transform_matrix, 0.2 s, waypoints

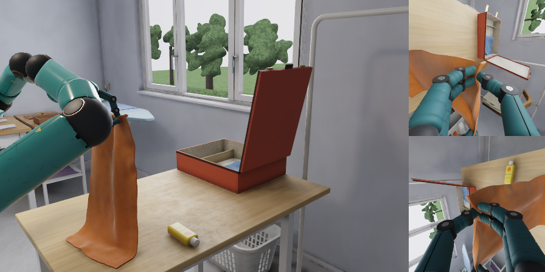R 534 -47 438, 79 1 -61, -61 -3 -79, 0, tips 0 -4 146, 12 10 145, -12 11 145. L 535 147 443, 79 2 -62, 62 -3 79, 0, tips 0 6 146, 12 -9 146, -12 -10 146. Base. Camera 106 -956 624, 62 74 -25, 76 -65 -1
right matrix: 0.025 -0.614 0.789 0.534 -0.999 -0.033 0.005 -0.047 0.023 -0.789 -0.614 0.438; gripper: 0.000; thumb: 0.000 -0.004 0.146; index: 0.012 0.010 0.145; middle: -0.012 0.011 0.145
left matrix: 0.001 0.617 0.787 0.535 0.999 -0.032 0.024 0.147 0.040 0.786 -0.617 0.443; gripper: 0.000; thumb: 0.000 0.006 0.146; index: 0.012 -0.009 0.146; middle: -0.012 -0.010 0.146
base: 0.000 0.000 0.000

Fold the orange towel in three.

right matrix: 0.024 -0.613 0.790 0.533 -0.999 -0.033 0.005 -0.048 0.023 -0.789 -0.613 0.441; thumb: 0.000 0.023 0.127; index: 0.012 -0.010 0.136; middle: -0.012 -0.009 0.136
left matrix: 0.000 0.617 0.787 0.534 0.999 -0.032 0.024 0.147 0.040 0.787 -0.616 0.446; thumb: 0.000 -0.023 0.127; index: 0.012 0.013 0.135; middle: -0.012 0.011 0.136
